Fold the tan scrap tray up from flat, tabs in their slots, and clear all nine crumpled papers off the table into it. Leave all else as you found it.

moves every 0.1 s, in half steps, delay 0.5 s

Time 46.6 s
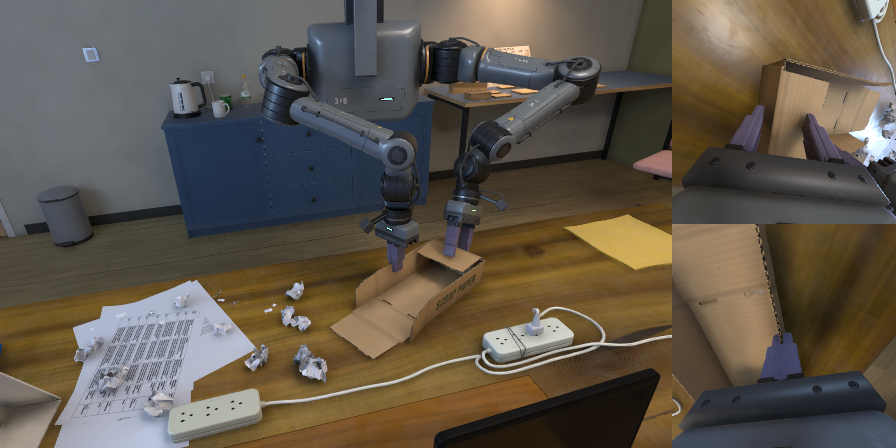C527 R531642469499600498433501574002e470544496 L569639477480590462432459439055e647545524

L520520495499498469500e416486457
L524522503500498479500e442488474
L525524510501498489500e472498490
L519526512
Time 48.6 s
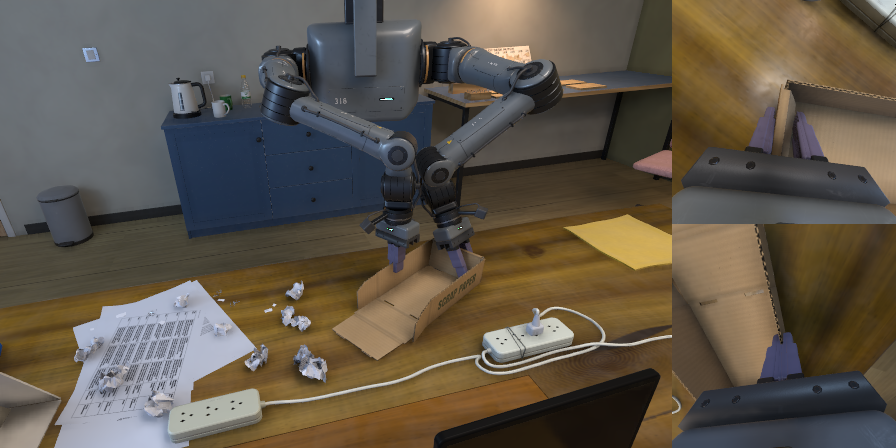C527 R532642469499600497432502573002e470544496 L577650473533588465426500432025e612543499

L514510509509500484500e462504488
L514510509508500485500
L512510511506500486500
hold
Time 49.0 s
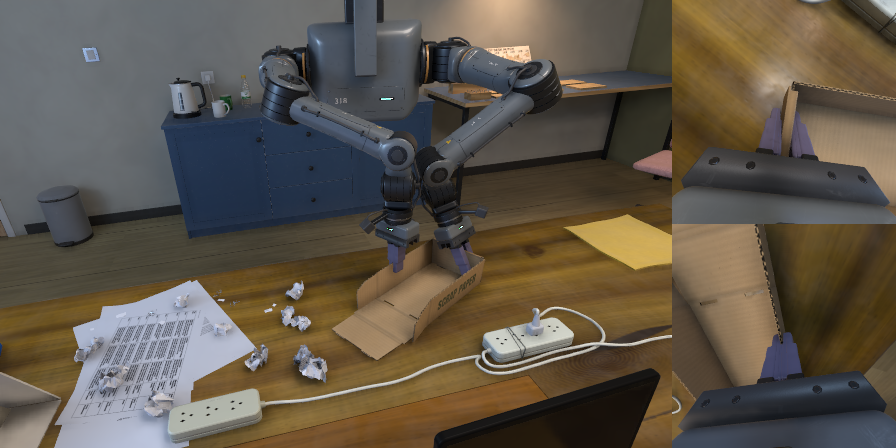C527 R532642469499600497432502573002e470543496 L579650474535587466426503432013e612543499

hold
hold
Le469492490
Le451474485
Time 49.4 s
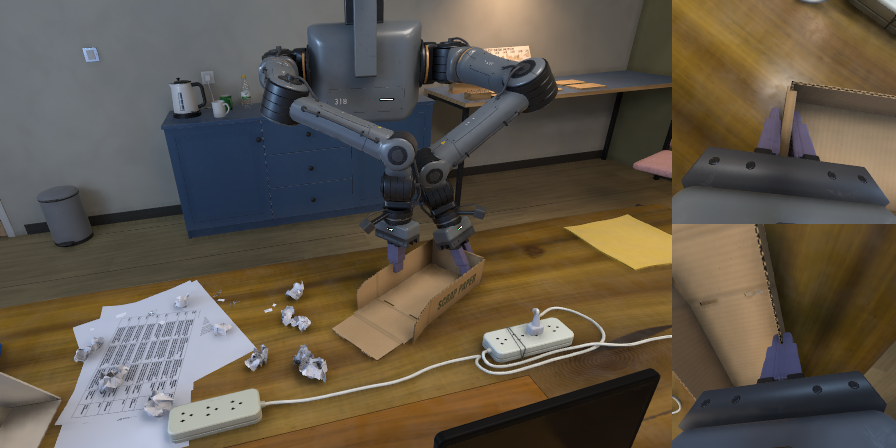C527 R532642469499600497432502573002e470544496 L579650474538587469426508433015e608542497

Le443468481
Le438472485
R489518502501502504500 Le441478488
R490518504503502500500 L512512511505500488500e449490492
R491518502504502499500 L512512511506500486500e459504494
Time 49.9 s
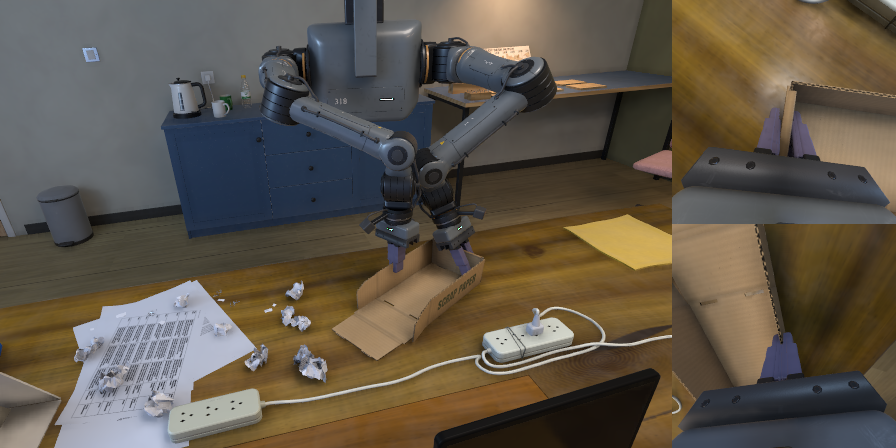C527 R532642469499600497432502573002e470544496 L579650474538587469426509433015e606540497

L514514512508500485500
L514514512508500485500
hold
hold
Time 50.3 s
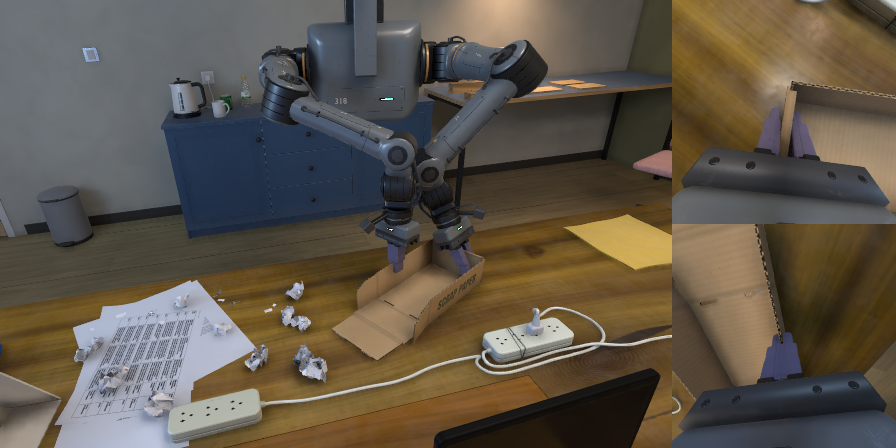C527 R532642469499600497432502573002e470544496 L579650474539587469426509433015e598532495

hold
L514518512506498486510
L514522512506498486503
L512526511506498489500
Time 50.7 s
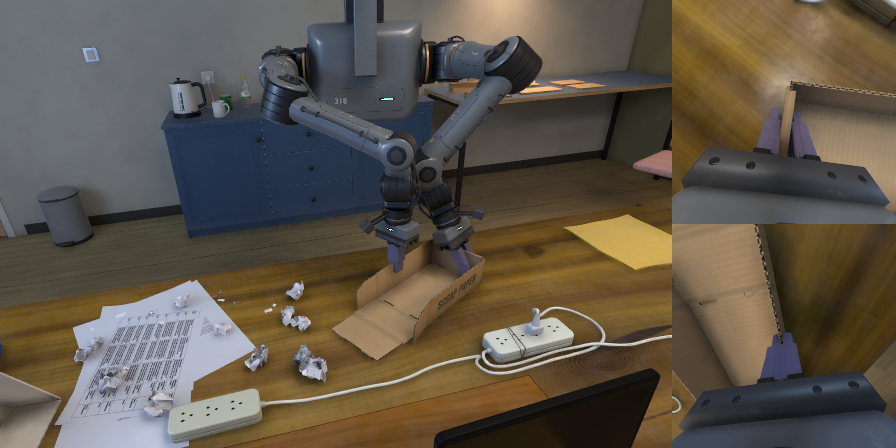C527 R532642469500600497432502573002e470544496 L579650474540587470426511434016e595530494

L512528511e488538495
L512530511505498490500e493542495
L511524506e497536497
R490518504 L511524506
L512524505
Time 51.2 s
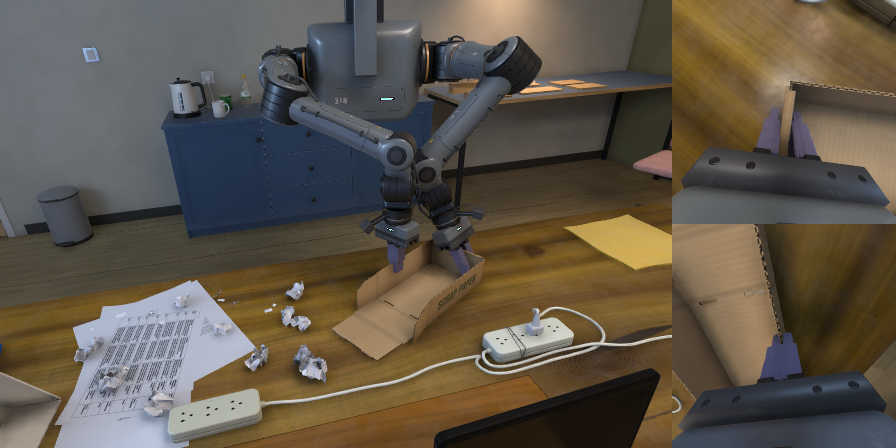C527 R532642469500600498432502573002e470544496 L579650474540587471426512434017e595530494

hold
L512524505
hold
L512524505
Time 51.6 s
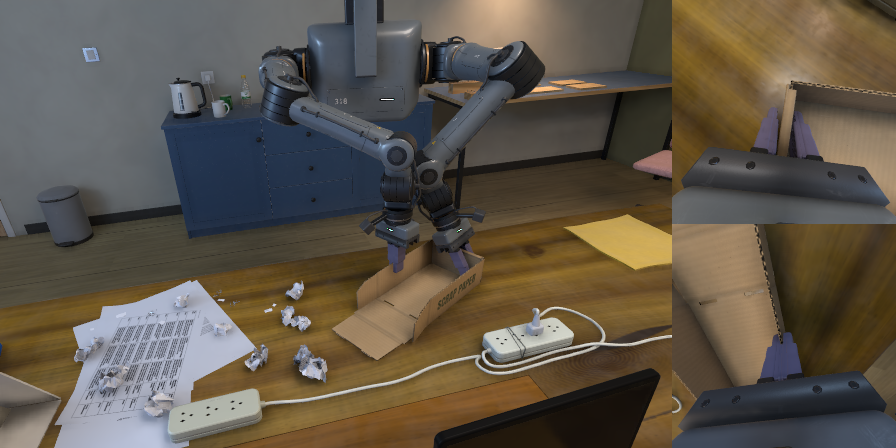C527 R532642469500600498432502573002e470544496 L579651475540588473426513434020e598533495

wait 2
L510524502490498495519
L507522499484498501500e510528499
L506520497481498503500e518530502
L503518497481498503500e514530504
L502512496483498502500e513526502
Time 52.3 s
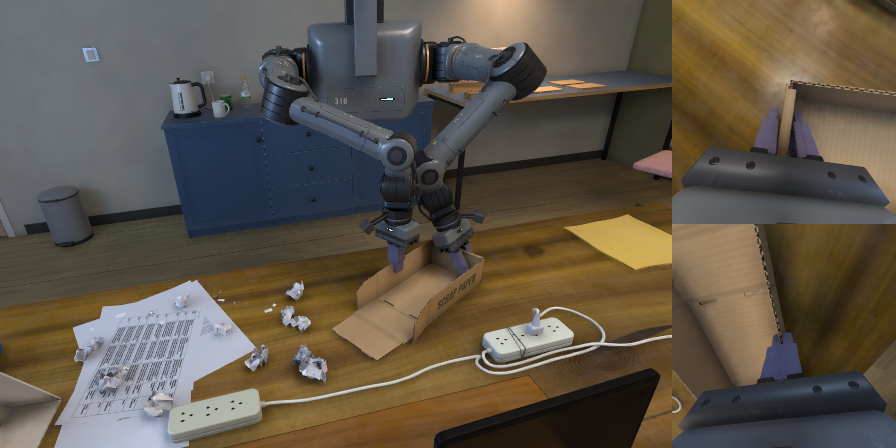C527 R532642469500600498432502573002e470544496 L579651475540588474426514434020e598534495

L503508497486500499500e508524503
L503502497488500495500e500522500
L504498499
L503496500
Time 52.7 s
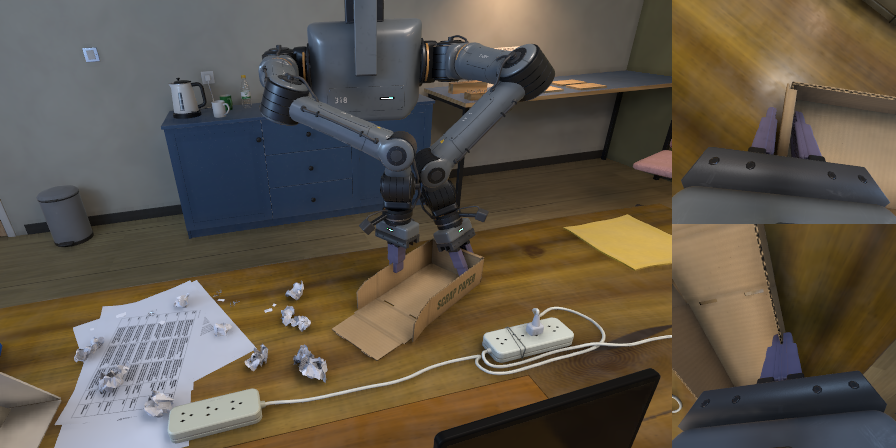C527 R532642469500600498432502573002e470543496 L578651474534589469426504433031e604535496

L501496501
hold
L499498501
hold
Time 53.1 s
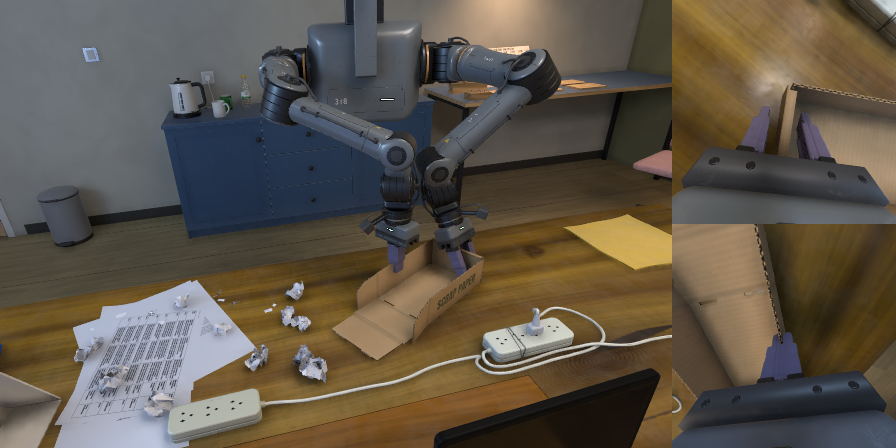C527 R532642469500600498432502573002e469544496 L578650473532588464427499432039e608537497

hold
hold
hold
L496504504
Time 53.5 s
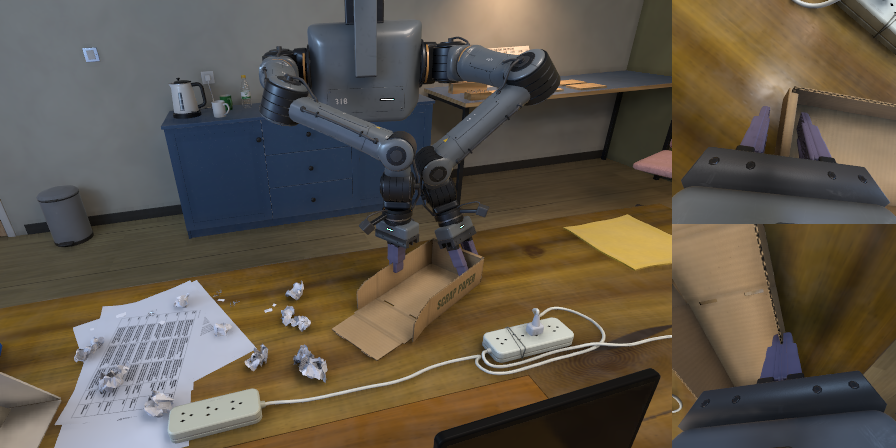C527 R532642469500600498432502573002e469544496 L579649473533586462426499432039e608537497

hold
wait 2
R494510503503502503512 L499506501501500501460
R499502501 L499510499
R499500501 L500512500
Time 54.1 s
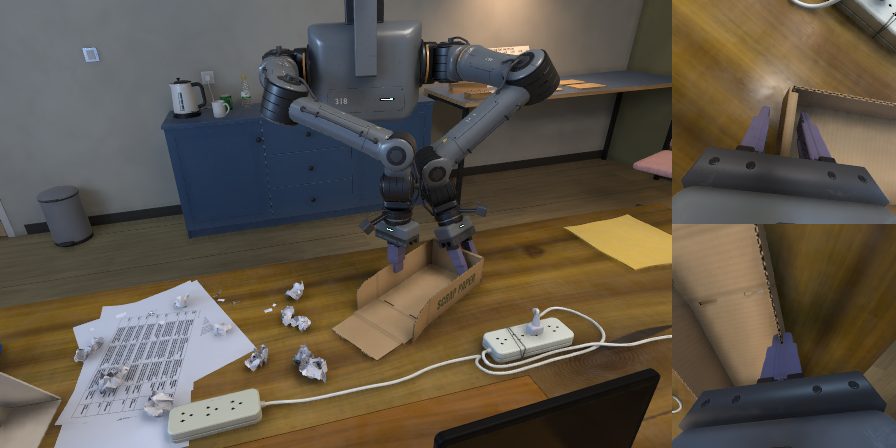C527 R532642469500600498432502573002e469544496 L579649473533586462426499432039e608537497

L501512499
R500496500 L501510499
R500490500
R500470500
R499454499e492460497
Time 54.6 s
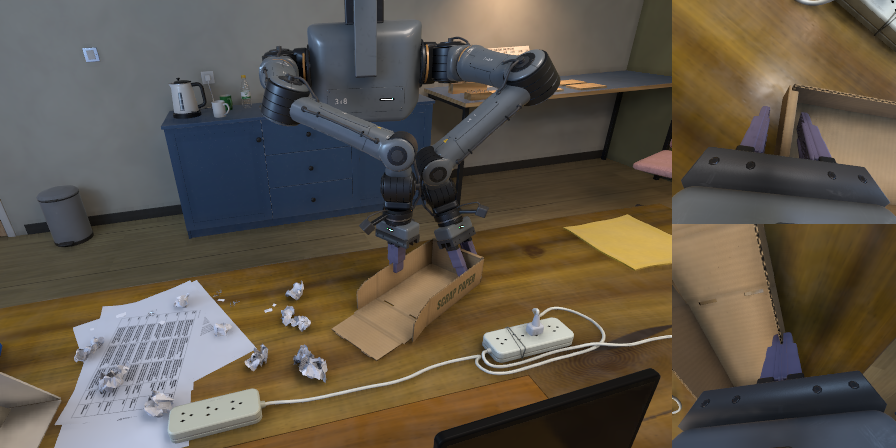C527 R532642469499600498432501574002e470544496 L578650473533587463426499433039e608538497

R499458499e499456499
R499474501e497470497
R499486501e500482497
hold
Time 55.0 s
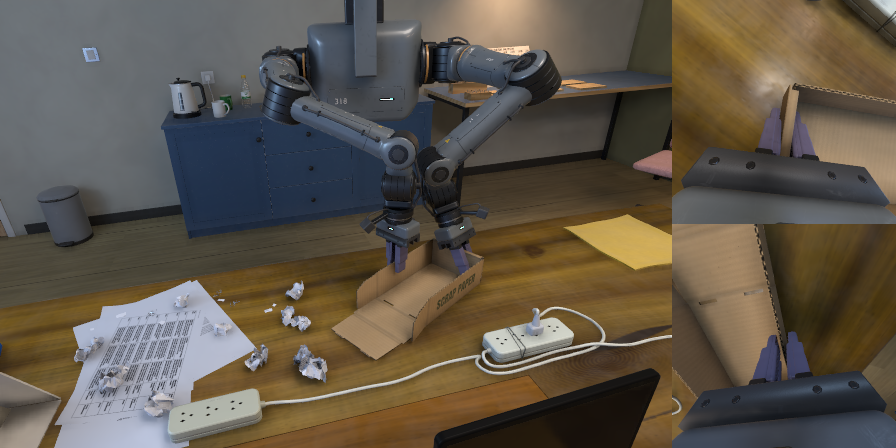C527 R532641469499600499433500574014e470543496 L578650473531588464426499433014e609538497

R500502500
hold
hold
B500500501
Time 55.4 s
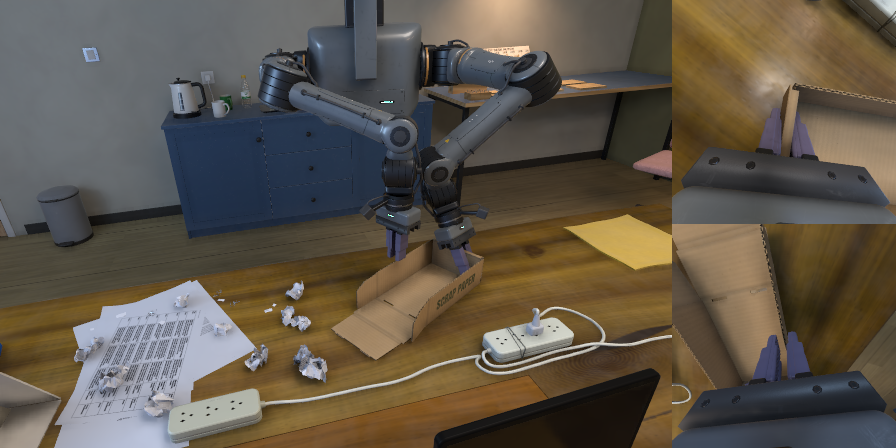C527 R532633469499600498433501574014e470535496 L578650473532588464426499433013e609538498

R497500500 L500510497495500497500 B500500502
R496500501500502500500 L499510496 B500499503
R494500500 L499510496496502496500 B500499505
R492502500500502500500 L496510493 B500498506
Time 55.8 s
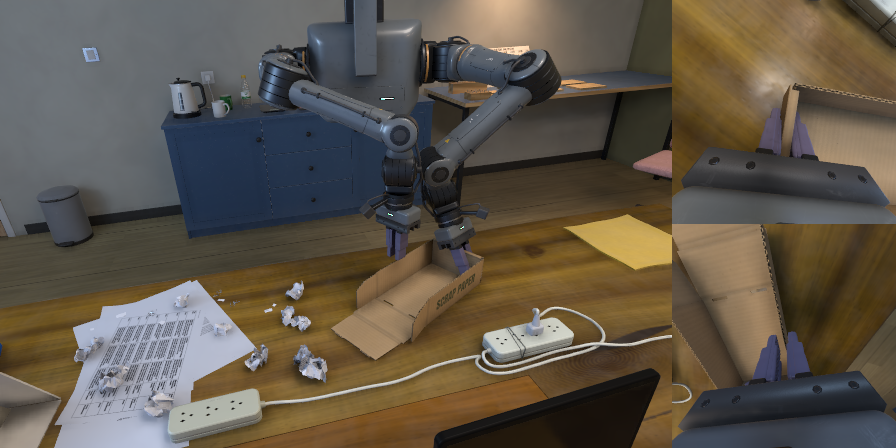C527 R532633469499600499433500574014e470535496 L578650473531588464426499433013e609538497

R492502500 L496510493495502497500 B499498507
R489500499501504499500 L495510491495502497500 B499498508
R487500498 L493510493495502497500 B500498510
R487500498500504500500 L492510491496504496500 B500497511
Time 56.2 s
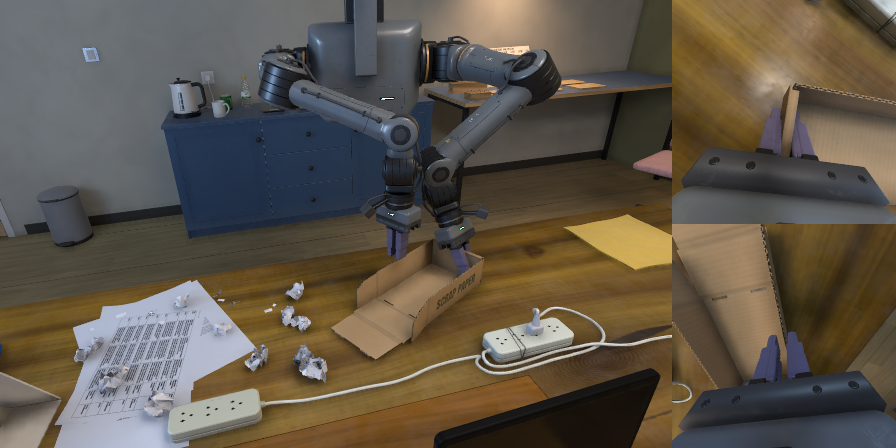C527 R532633469499600499433500574014e470535496 L578650473531588464426499432013e609538498

R487500498500506500500 L492510491496504496500 B500496512
R485500498500506500500 L491510490496504496500 B499496513
R485502498500506500500 L488510489496506496500 B499496515
R483502499500506500500 L486510488496506496500 B500496516
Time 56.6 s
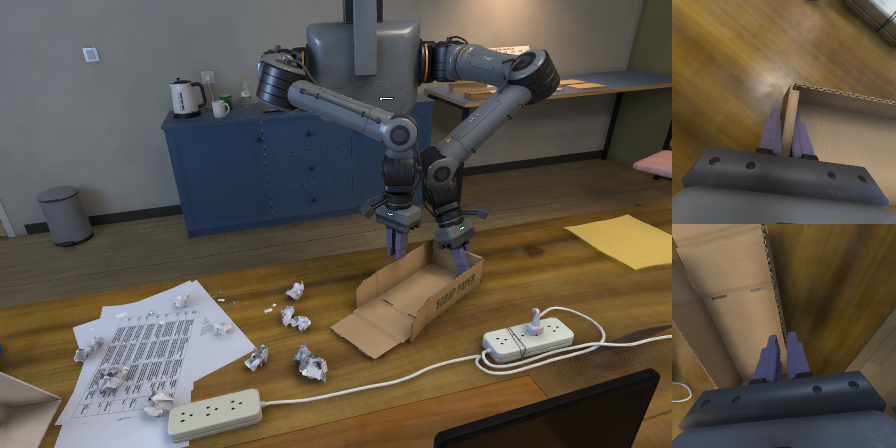C527 R532633469500600499433500574014e469535495 L578650473531588464426498433013e609538500

R480500499500506500500 L486510488495506497500 B500496516
R479500497500506500500 L486510488496506496500 B499495517
R482500498500506500500 L485510486496506496500 B499495518
R479502497500508500500 L484510485496508496500 B500495520
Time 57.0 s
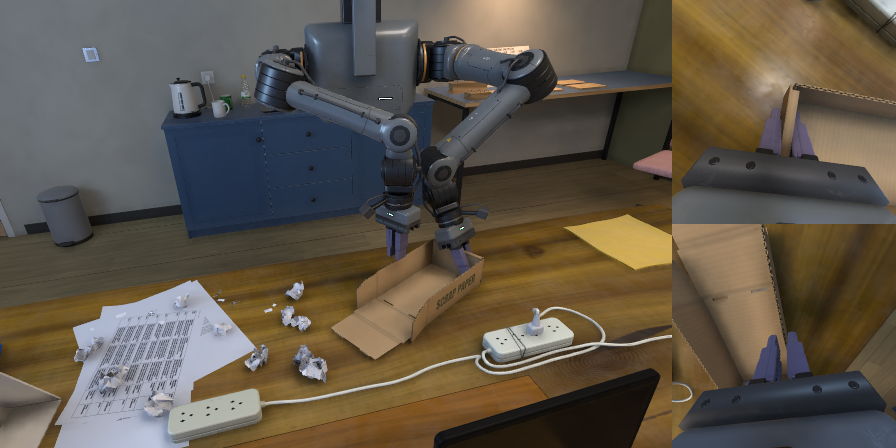C527 R532632469499600499433500574014e468535492 L578650473531588464426499432013e609538502

R479502497500508500500 L484510485496508496500 B500495520
R477500499500508500500 L484510485496508496500 B499494521
R476500497500508500500 L482510483496508496500 B499494521
R476502497500508500500 L482510483496508496500 B499494522
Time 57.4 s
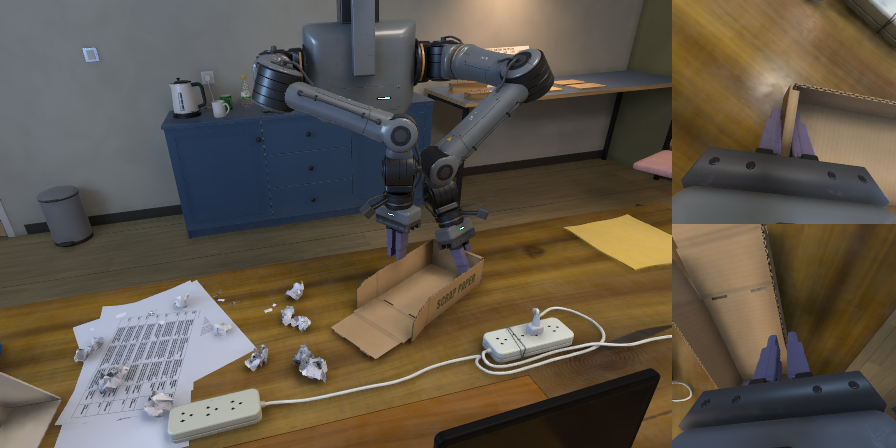C527 R532633469500600499432501574014e467535490 L578650473531588464427498432013e609538506

R475502496500510500500 L482510483496508496500 B500494523
R473500497500510500500 L481510482496510496500 B500494523
R475500496500508500500 L481510482496510496500 B499494523
R476500497500508500500 L481510482496510496500 B499494524
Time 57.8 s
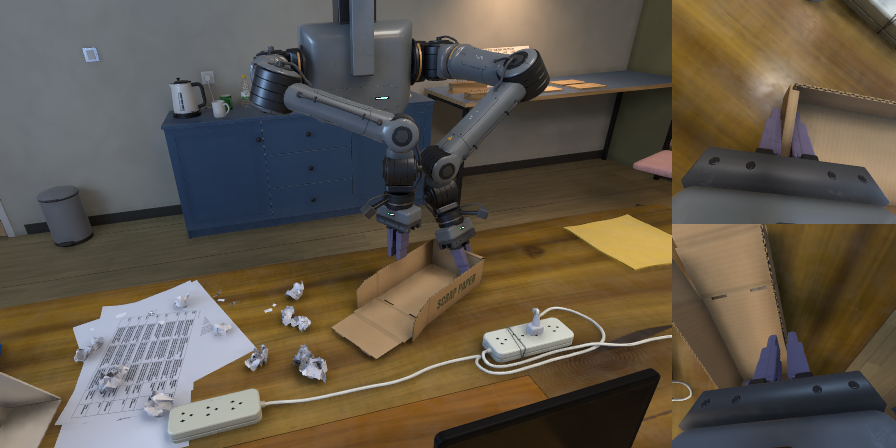C527 R532632469500600499432501574014e467535486 L578650473531588464427498432013e609538511

R473502497500510500500 L481510482496510496500 B499493525
R475500496500510500500 L481510482497510494500 B499493525
R473500497501510501500 L481510482497510494500 B500493524
R476500497500510500500e478492496 L481510482497512494500 B500493524
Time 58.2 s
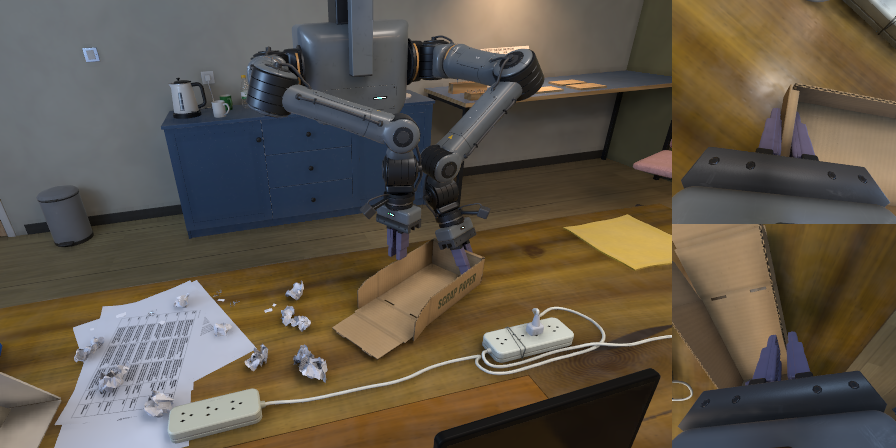C527 R532633469500600499432501573014e466536482 L579650473531588464427498432013e608539516

R475502496500510500500 L481510482496512496500 B499494525
R472500496500508500500 L481510482496510496500 B499494525
R475502499500508500500 L482510483497510494500 B499493524
R475500496500510500500 L481510482497512494500 B499493524
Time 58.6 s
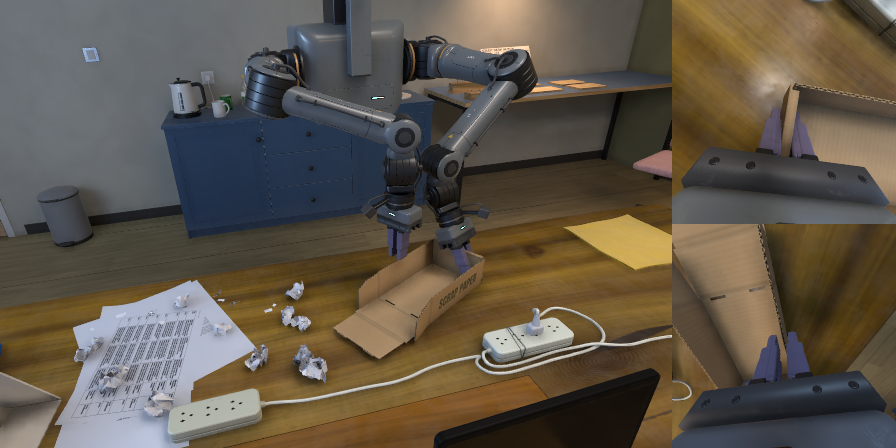C527 R533633469499600498432501573014e466536477 L579650473532588464428498431013e607539521

R475500496500510500500 L478510482496512496500 B500494524
R476500497500508500500 L480510483496510496500 B500494523
R476502497500508500500 L481510485496510496500 B499494523
R475502496500508500500 L482510483497510494500e475506487 B499494522
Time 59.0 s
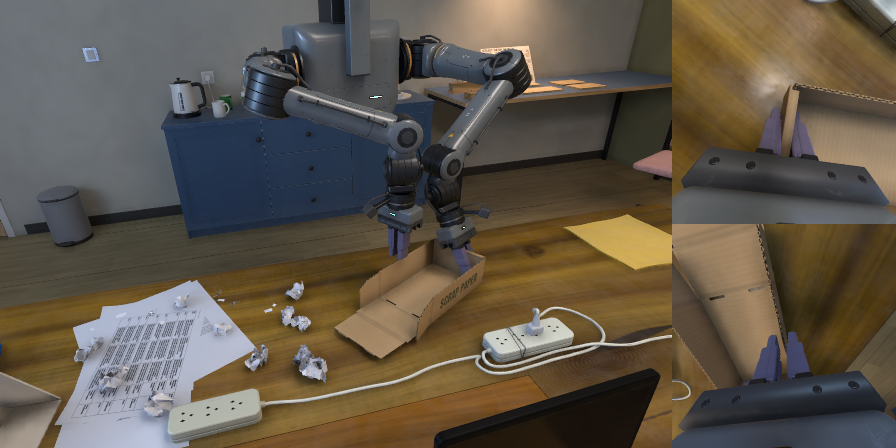C527 R533633469499600499432501573014e466535473 L579650474531588464428497431013e606539526

R476500497501508501500 L482510486497510494500e477502486 B499494522
R478500496500510500500 L484510488496510496500 B500494521
R480500499501508499500 L484510488496510496500 B500494521
R480502499501508499500 L485510486497510494500 B499495520
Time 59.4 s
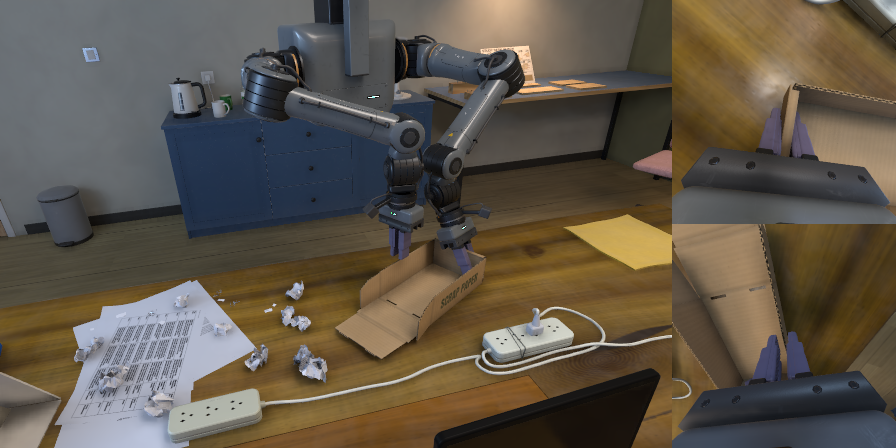C527 R534632469500600498431501573014e467535468 L580650474532588464428498431013e603540531

R480500499500508500500 L486510488497508494500 B499495519
R480500499500506500500 L488510489497508494500 B500495518
R482500498500506500500 L489510491497508494500 B500495517
R483502496500506500500 L489510491497508494500 B499496516
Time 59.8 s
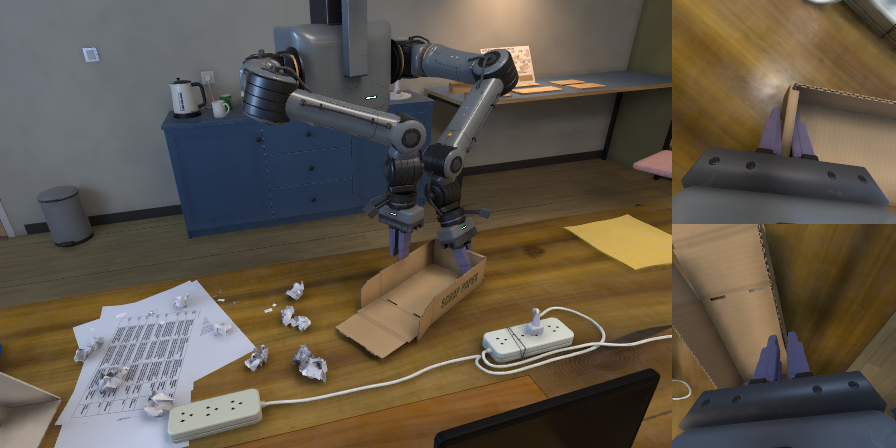C527 R534633469499600498432501573014e467535464 L580650474531588464428497431013e601540535

R486502499500506500500 L492510491497508494500 B499496515
R487502501500506500500 L492510494497508494500 B500496514
R486500499 L492510494497508494500 B500496513
R487500498500504500500 L492510494 B500497512
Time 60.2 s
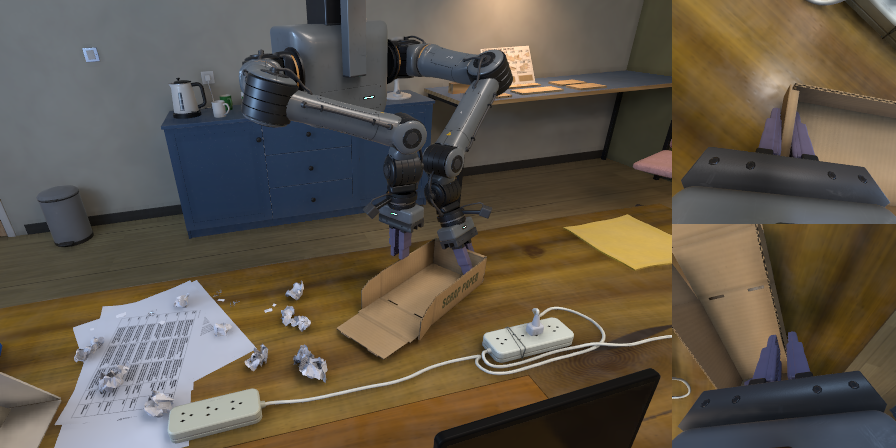C527 R534632469500600499431501572014e467536460 L580650474532588464429497430013e599540538

R489500499500504500500 L495510494496506496500 B499497510
R493500501500504500500 L496510496496506496500 B499498509
R492502500 L497510497 B500498508
R493502501500502500500 L497510500497504494500 B500498507
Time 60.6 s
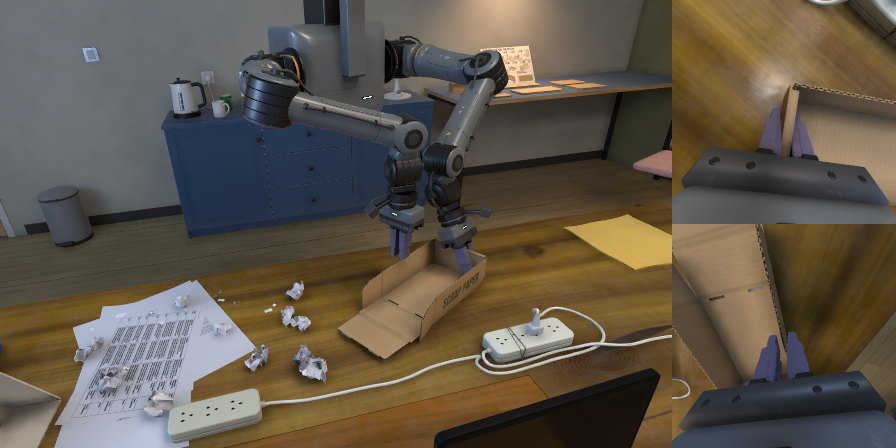C527 R534633469500600498431501572014e468536457 L580650474532588465429498430013e597541540

R493500501501502501500 L500510500497504494500 B500498506
R496500501501502501500 L500510500 B500499504
B500500503
hold
